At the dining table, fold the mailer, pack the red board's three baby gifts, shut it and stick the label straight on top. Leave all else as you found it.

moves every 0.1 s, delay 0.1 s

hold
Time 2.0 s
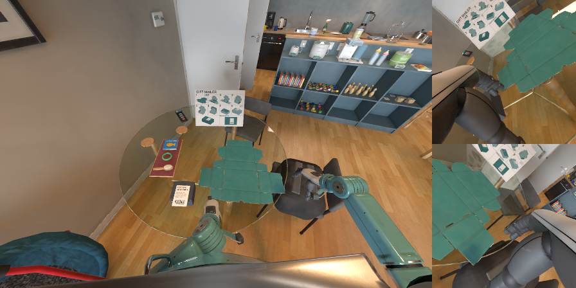C547 R599652333500600500493500600096t515488623i521606624m504606625e604600238 L498656301500600500507500400096t515512623i521394624m504394625e440614234 E496547

Le496500505
Le491499513
Le488499517
hold
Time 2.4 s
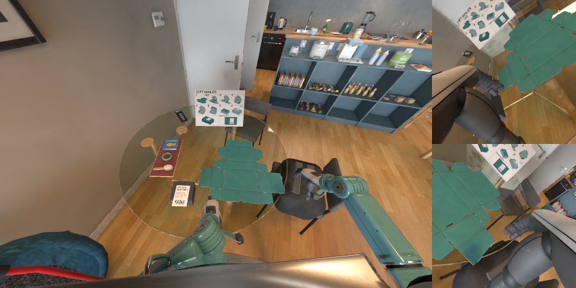C547 R599652333500600500493500600096t515488623i521606624m504606625e604600238 L498656301500600500507500400096t515512623i521394624m504394625e437614238 E496547

hold
hold
B501499499
B506492493
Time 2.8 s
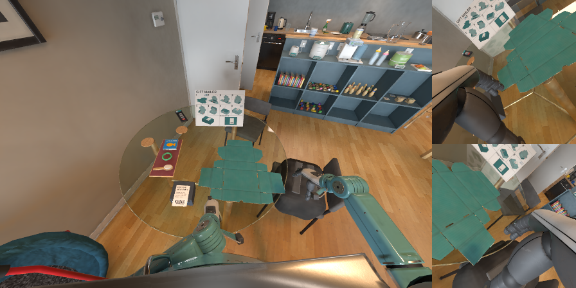C547 R599652333500600500493500600096t515488623i521606624m504606625e604600238 L498656301500600500507500400096t515512623i521394624m504394625e437614239 E496547

B514480483
B523467474
B528459467
B530456465
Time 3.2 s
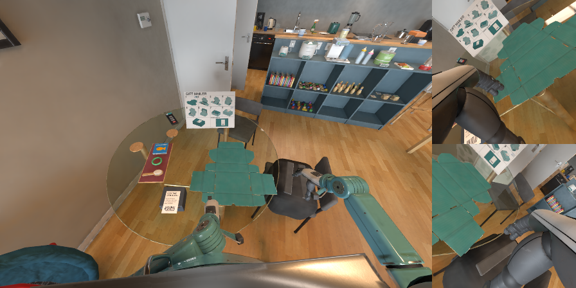C547 R599652333500600500493500600096t515488623i521606624m504606625e604600237 L498656301500600500507500400096t515512623i521394624m504394625e437614239 E496547

B528459467
B523467472
B516478481
hold
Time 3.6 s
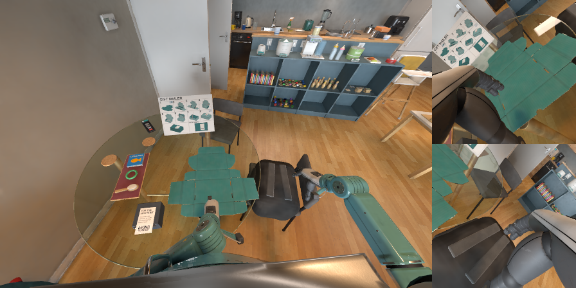C547 R598653333500600500493500600096t515488623i521606624m504606625e603600237 L498656301500600500507500400096t515512623i521394624m504394625e436614238 E496547

hold
hold
hold
hold
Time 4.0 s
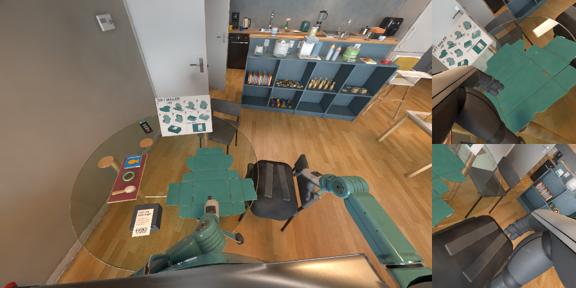C547 R599652333500600500493500600096t515488623i521606624m504606625e604600238 L499656302500600500507500400096t515512623i521394624m504394625e437614240 E496547

hold
hold
hold
E502508
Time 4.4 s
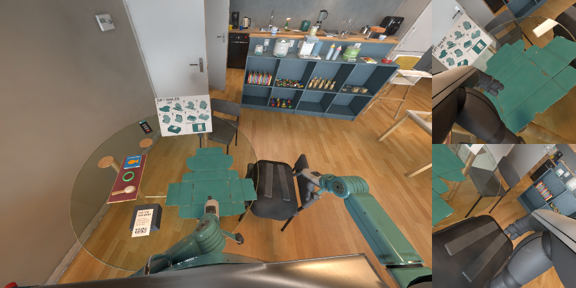C547 R599652333500600500493500600096t515488623i521606624m504606625e604600238 L499656301500600500507500400096t515512623i521394624m504394625e437614239 E496547

E508528
E515551
E518560
E514548
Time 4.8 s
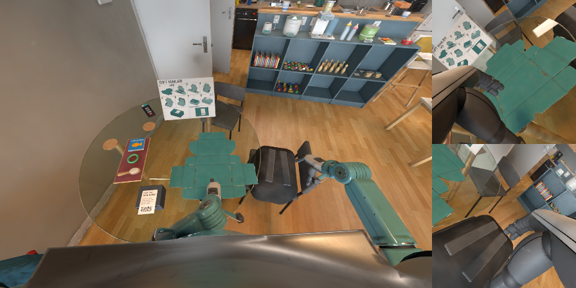C556 R604650331500600500498500600096t515488623i521606624m504606625e604598235 L502654304500600500502500400096t515512623i521394624m504394625e437611245 E498556

hold
hold
hold
hold
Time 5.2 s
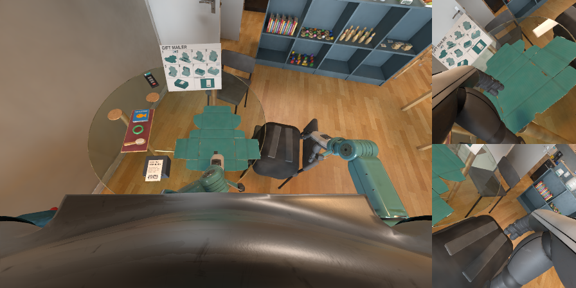C562 R606649329500600500501500600096t515488623i521606624m504606625e603597233 L504653305500600500499500400096t515512623i521394624m504394625e437610248 E500562

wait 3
Lm500503500
Li498500500m500520498
Li496500500m500547483
Li495500500m502555459
Lm502537455
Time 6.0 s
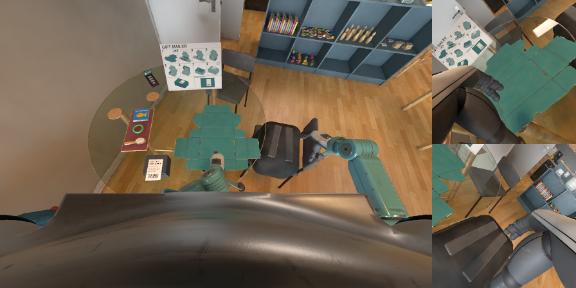C562 R606649329500600500501500600096t515488623i521606624m504606625e603597233 L504653305500600500499500400084t515512623i518395624m504432615e437610248 E500562

Li498500500m502514469
hold
hold
hold
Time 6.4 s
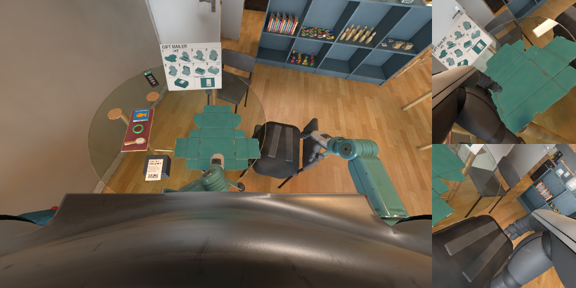C562 R606649329500600500501500600096t515488623i521606624m504606625e603597233 L504653305500600500499500400071t515512623i515395624m506457575e437610248 E500562

Rm500497500 Lm500500499
Ri498500500m500480498
Ri496500500m500453483
Ri495500500m502445459
Rm502463455
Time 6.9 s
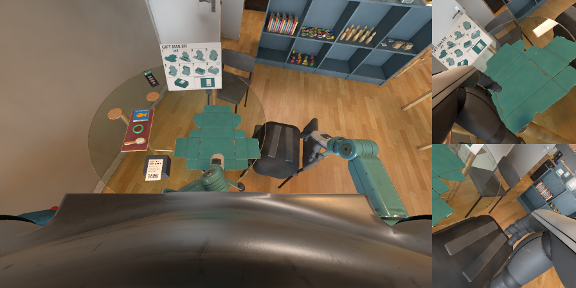C562 R606649329500600500501500600084t515488623i518605624m504568615e603597233 L504653305500600500499500400072t515512623i515394624m506457574e437610248 E500562

Ri498500500m502486469
hold
hold
R487496512501494500500t500501500i500499500 L489495517501506500500t500499500i500501500
